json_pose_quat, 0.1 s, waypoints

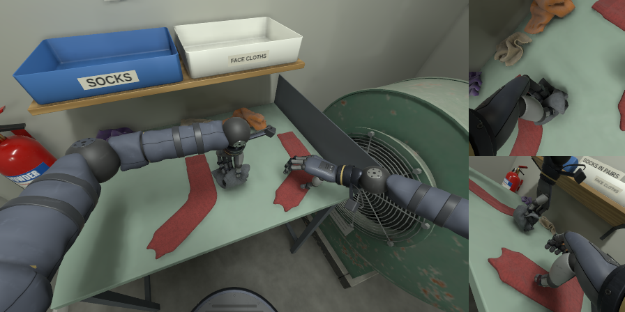R 503 -210 858, 26 39 -88, 50 73 47, 62, tips 15 8 124, 21 85 125, 4 85 125, -12 86 122, -28 88 109. L 521 -7 869, -30 -9 -95, -90 -28 32, 8, tips 16 -34 125, 22 -57 126, 4 -56 126, -12 -50 122, -28 -52 110. Base. Head 0 49. Camera 128 0 1400, 66 0 -75, 0 -100 0
{"right": {"position": [0.503, -0.210, 0.858], "rotation": [0.071, 0.285, 0.928, 0.229], "gripper": 0.062, "thumb": [0.015, 0.008, 0.124], "index": [0.021, 0.085, 0.125], "middle": [0.004, 0.085, 0.125], "ring": [-0.012, 0.086, 0.122], "little": [-0.028, 0.088, 0.109]}, "left": {"position": [0.521, -0.007, 0.869], "rotation": [0.130, 0.795, -0.584, -0.096], "gripper": 0.008, "thumb": [0.016, -0.034, 0.125], "index": [0.022, -0.057, 0.126], "middle": [0.004, -0.056, 0.126], "ring": [-0.012, -0.050, 0.122], "little": [-0.028, -0.052, 0.110]}, "base": [0.000, 0.000, 0.000], "head": [0.000, 0.849]}

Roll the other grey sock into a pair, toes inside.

{"right": {"position": [0.504, -0.209, 0.858], "thumb": [0.015, 0.007, 0.125], "index": [0.022, 0.084, 0.125]}, "left": {"position": [0.521, -0.007, 0.870], "rotation": [0.216, 0.781, -0.566, -0.153], "gripper": 0.000, "thumb": [0.015, -0.038, 0.124], "index": [0.021, -0.055, 0.125], "middle": [0.004, -0.056, 0.125], "ring": [-0.012, -0.049, 0.122]}, "head": [0.002, 0.846]}
